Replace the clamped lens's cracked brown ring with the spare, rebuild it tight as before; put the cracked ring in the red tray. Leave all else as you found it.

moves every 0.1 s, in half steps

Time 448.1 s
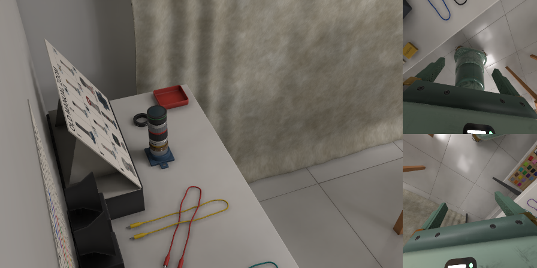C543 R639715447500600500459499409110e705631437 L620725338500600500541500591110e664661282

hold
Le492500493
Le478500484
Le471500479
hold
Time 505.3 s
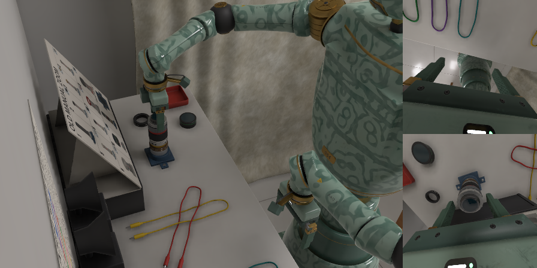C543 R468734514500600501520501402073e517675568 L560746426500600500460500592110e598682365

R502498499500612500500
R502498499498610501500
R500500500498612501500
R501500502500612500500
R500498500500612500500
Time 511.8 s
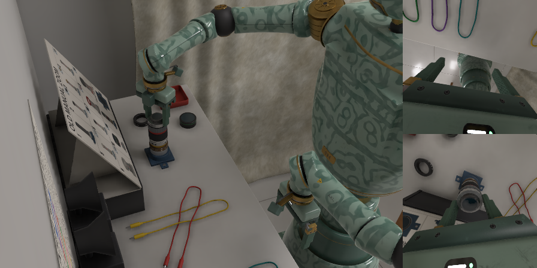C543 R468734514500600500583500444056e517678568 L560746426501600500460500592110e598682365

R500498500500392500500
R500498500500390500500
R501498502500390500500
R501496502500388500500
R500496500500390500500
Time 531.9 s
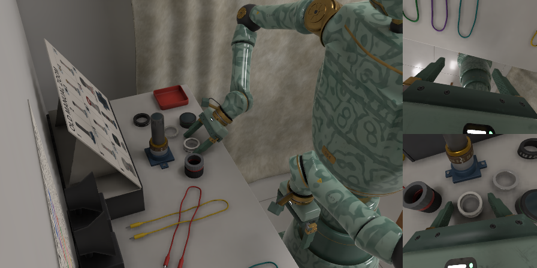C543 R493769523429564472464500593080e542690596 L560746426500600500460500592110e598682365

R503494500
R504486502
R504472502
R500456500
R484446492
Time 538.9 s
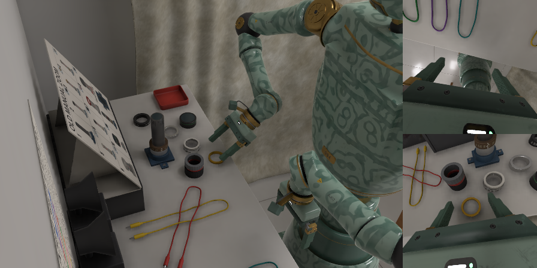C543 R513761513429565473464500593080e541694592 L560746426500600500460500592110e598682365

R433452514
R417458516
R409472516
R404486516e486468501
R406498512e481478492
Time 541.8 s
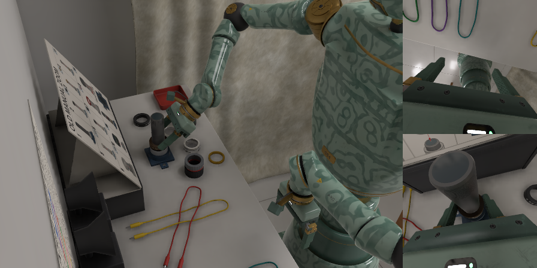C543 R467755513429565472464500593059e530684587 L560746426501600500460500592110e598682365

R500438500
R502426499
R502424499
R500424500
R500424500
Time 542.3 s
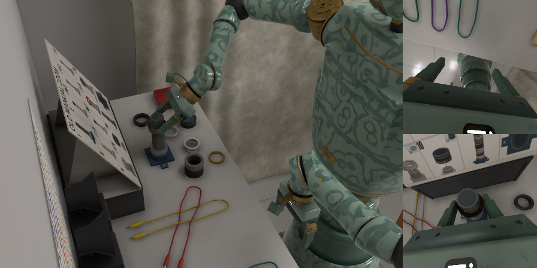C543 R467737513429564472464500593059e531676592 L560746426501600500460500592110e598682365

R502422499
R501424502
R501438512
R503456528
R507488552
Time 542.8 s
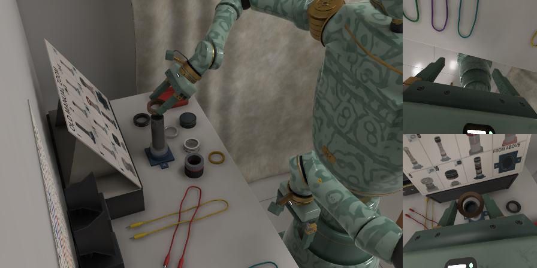C543 R467720516429565472464500593059e534669597 L560746426501600501460500592110e598682365

R510516576
R512536592
R512542599
R512544599
R514546600500502500500
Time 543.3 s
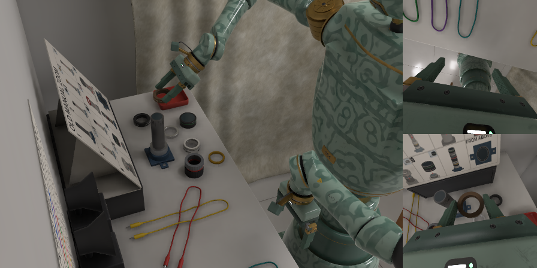C543 R470728539429564472464500593059e549664608 L560746426500600501460500592110e598682365

R514544597
R514544597
R515544599
R512544599
R512542599e530502513 Le500502500
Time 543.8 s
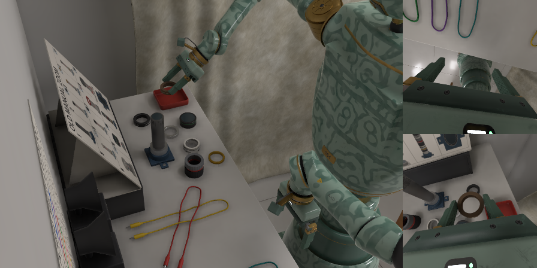C543 R473740565429564473465500594059e559659613 L560746426500600501460500592110e598682365

R512542594
R510536583
R512532572
R511528560
R510524546
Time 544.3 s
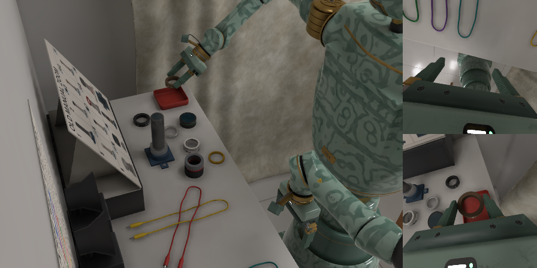C543 R475749585429564473465500594059e567666616 L560746426500600501460500592110e598682365

R507518532
R503508518500500500500
hold
hold
R500500500
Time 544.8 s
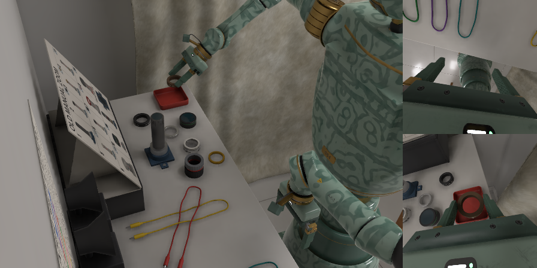C543 R476752591429565473465500594059e570670616 L560746426500600500460500592110e598682365

R497504500500506500500
R495506496500510500500e474484495
R492506493500512500500
R486514488500522503500
R483528485498534501500
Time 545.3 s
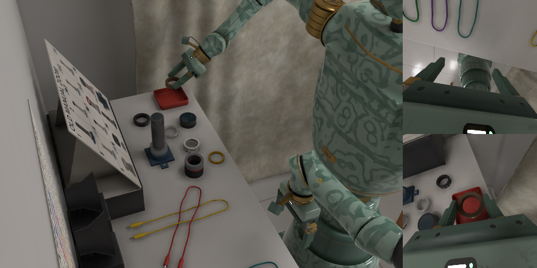C543 R474754590426564480475500597059e562665614 L560746426500600500460500592110e598682365

R486542488500534500500
R490546493502528499500
R495544496502518499500e453518471
R499538498e470522480
R503530500e483518488
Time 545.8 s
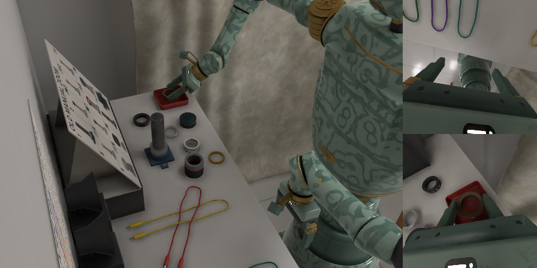C543 R472765587424564496495500600059e548668607 L560746426501600500460500592110e598682365

R500518500e488512491
R501508502e494508495
R500502500e499504498
hold
hold
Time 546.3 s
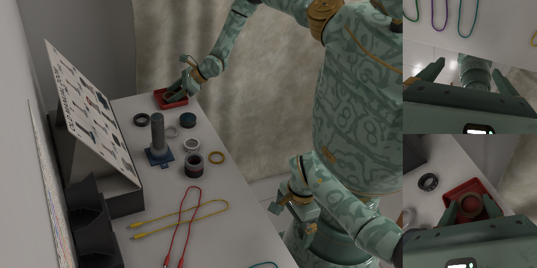C543 R472768587424564496495501600059e546670606 L560746426500600500460500592110e598682365

hold
R502498499500500500510
R502498499500500500505
hold
hold
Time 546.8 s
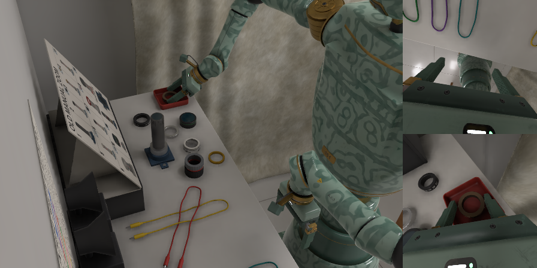C543 R472768587424565496495500600064e546670606 L560746426500600500460500592110e598682365

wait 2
R501496502
R501486502
R500474497
R497460492
R486458478500500500516
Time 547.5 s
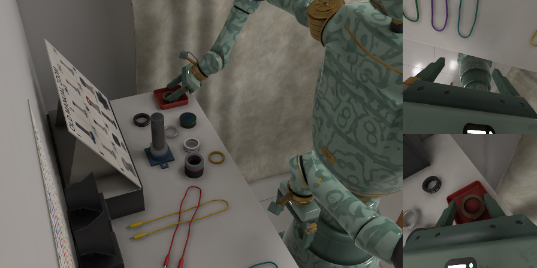C543 R472763587424565496495500600064e549667608 L560746426501600500460500592110e598682365

R473470458
R461486436
R452500421
R447506414
R448508416
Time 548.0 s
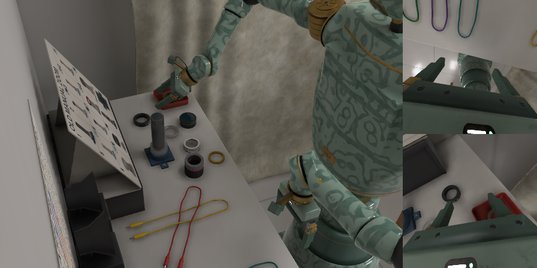C543 R461760570424565496495500600080e540670602 L560746426501600500460500592110e598682365

R458506429
R471502449
R483500471
hold
hold
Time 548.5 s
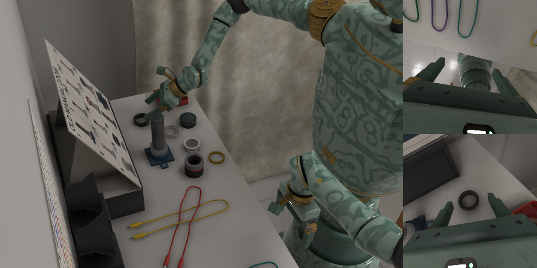C543 R454761558424565496495500600080e532673594 L560746426500600500460500592110e598682365

hold
R496504498
R492508496
R485516494
R481524492
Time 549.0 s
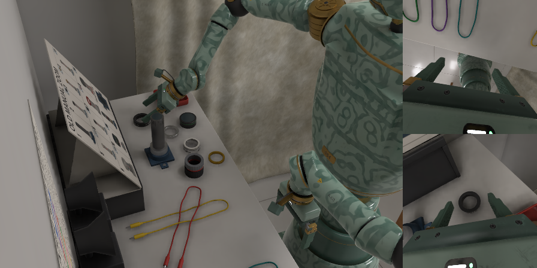C543 R452763557424565496495500600080e531674592 L560746426500600500460500592110e598682365

R481526492
R484524495
R490518497
R495512496
hold
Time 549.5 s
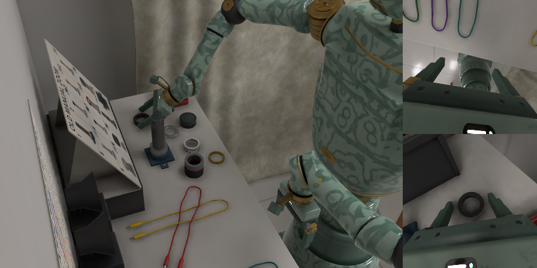C543 R448769556424565496495500600080e528678587 L560746426500600500460500592110e598682365

hold
hold
R501500502500500500460
R501500502500500500460
R500498500500500500460
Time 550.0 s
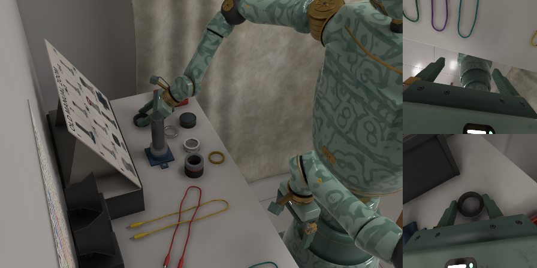C543 R448769556424565496495500600059e528678587 L560746426500600500460500592110e598682365

R500498500500500500490
R500498500500500500490
R500500500500500500490
hold
hold
R503498500
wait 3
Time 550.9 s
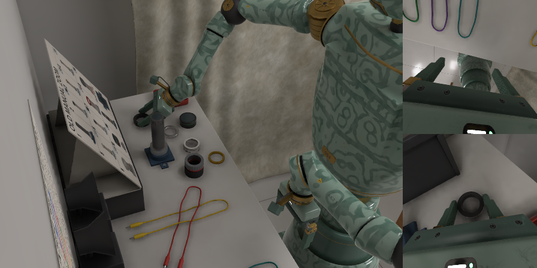C543 R448769556424565496495500600059e528678587 L560746426500600500460500592110e598682365

R500490500
R503476498
R512458489500498500500
R523442477501494502500
R538434461498490501500
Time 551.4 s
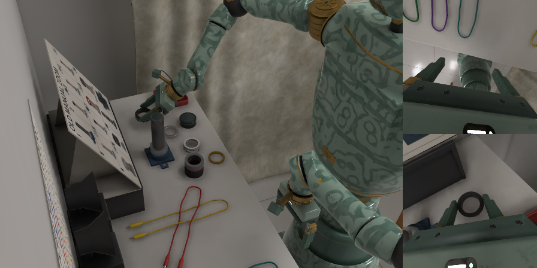C543 R452760552424564494492500600059e530673591 L560746426501600500460500592110e598682365

R551432448498486501500
R558432441500484500500
R559432439500484500500
R559430439500486500500
R559430439500486500500
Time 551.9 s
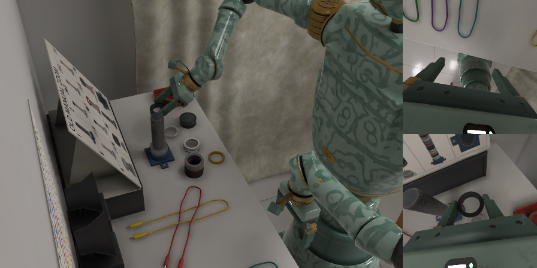C543 R467741537425564484479500598059e537666599 L560746426501600500460500592110e598682365

R559430439500484500500
R559430439498484501500
R558434441500484500500
R553438444500486500500
R540452457499490498500
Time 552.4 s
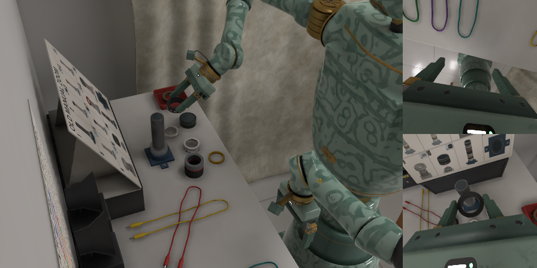C543 R482724523428564474466500594059e540663602 L560746426501600500460500592110e598682365

R527468472499494498500
R512484489500496500500
R505494496
hold
hold
R496500498
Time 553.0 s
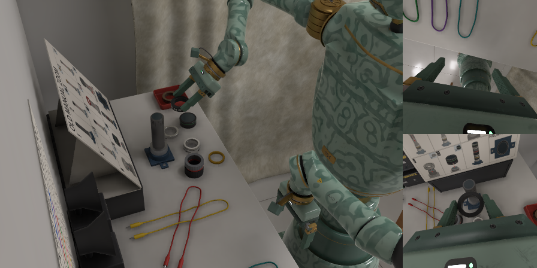C543 R484721520429565473464500593059e540663602 L560746426500600500460500592110e598682365

R488502494
R477502490e481492485
R467502487
R455502484
R451506482
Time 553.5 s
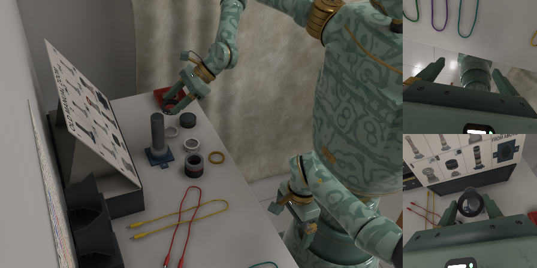C543 R476722517429565473464500593059e535661598 L560746426500600500460500592110e598682365

R451506482
R458508484
R469508489
R480506493
R492504496
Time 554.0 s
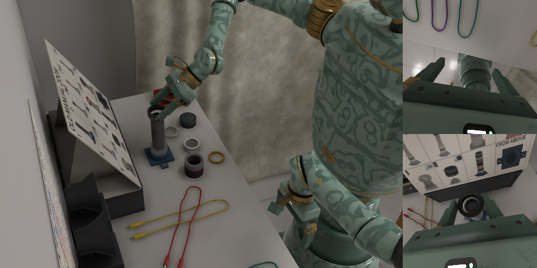C543 R467725513429565473464500593059e529661592 L560746426500600500460500592110e598682365

R497504500
hold
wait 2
R503500500
R503504500
R503506500
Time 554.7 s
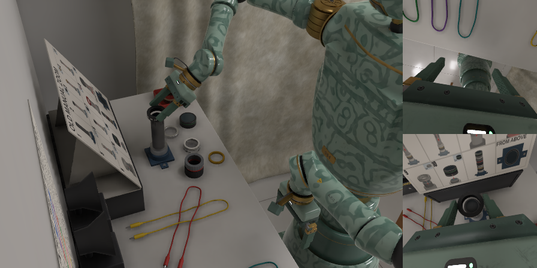C543 R467726513429565473464500593059e529662591 L560746426500600500460500592110e598682365

R503508500
R501508502
R500508500
R502508499
R502510499
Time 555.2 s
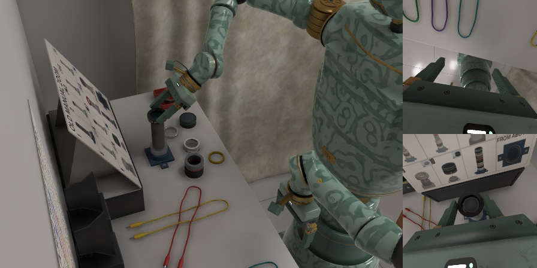C543 R467728513429565473464500593059e528663591 L560746426500600500460500592110e598682365

R501508502
hold
hold
R502498499
hold
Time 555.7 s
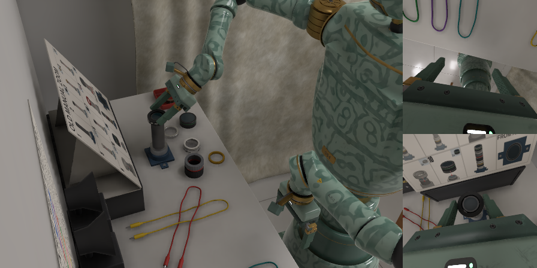C543 R467730513429565473464500593059e528663591 L560746426500600500460500592110e598682365

R502502499
R502508499
R501522502
R501536502
R500546500
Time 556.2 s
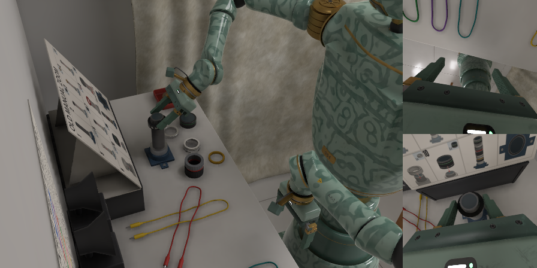C543 R467735514429565473464500593059e527665590 L560746426500600500460500592110e598682365

R502552499e488520481
R503554500e488520481
R501556502
R501554502
R503548500
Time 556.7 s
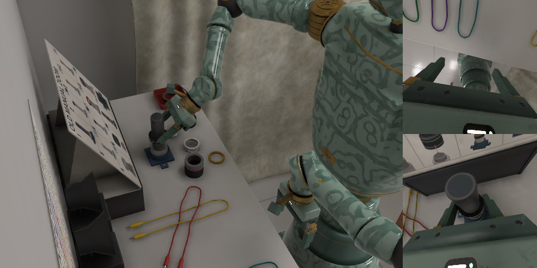C543 R467749513429565472464500593059e525671585 L560746426500600500460500592110e598682365

R503542500
R502532499
R500522500
R501512502
R501506502
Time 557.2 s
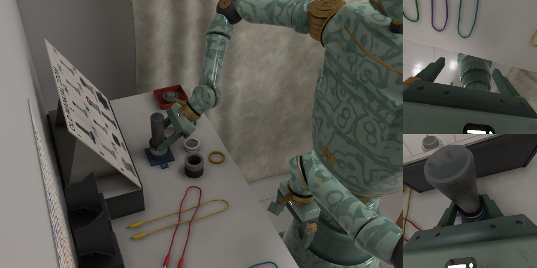C543 R467757514429565473464501593059e524676582 L560746426500600500460500592110e598682365

hold
hold
hold
R502498499500500500521
hold
hold
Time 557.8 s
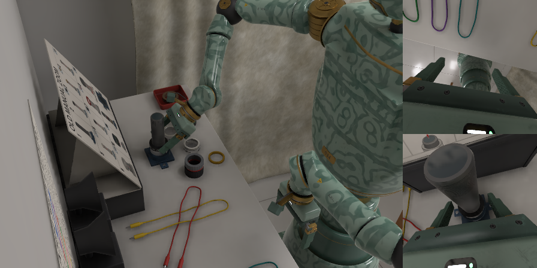C543 R467757513429565473464501593080e524676582 L560746426500600500460500592110e598682365

hold
R505498504
R515494506
R533488513
R550482520
R567480519
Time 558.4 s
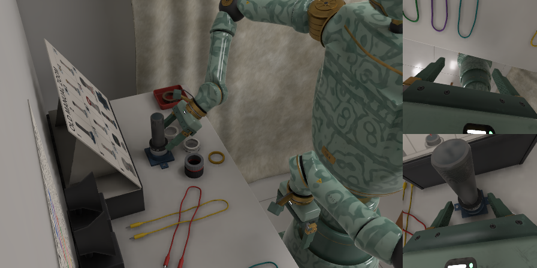C543 R473755516429565473464501593080e527675587 L560746426501600501460500592110e598682365

R579480515
R589484505
R598490493e514510512
R602502488e505520496
R600518486e499534486
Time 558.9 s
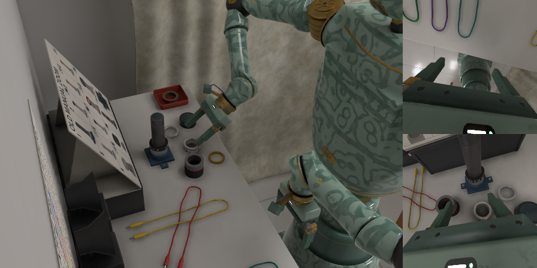C543 R497752517429565473464500593080e532676592 L560746426500600500460500592110e598682365

R597532486
R592542485
R576540487
R554530492
R530516497
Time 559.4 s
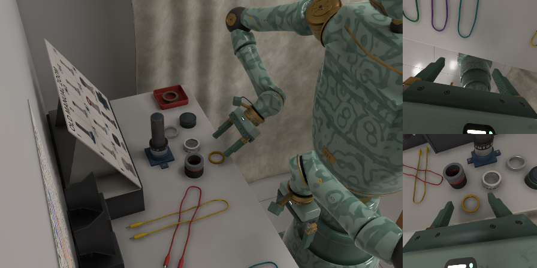C543 R517760514429565473465501594080e532689587 L560746426500600500460500592110e598682365

R512506499
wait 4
R500500500
hold
R500500500
hold
hold
R496504498
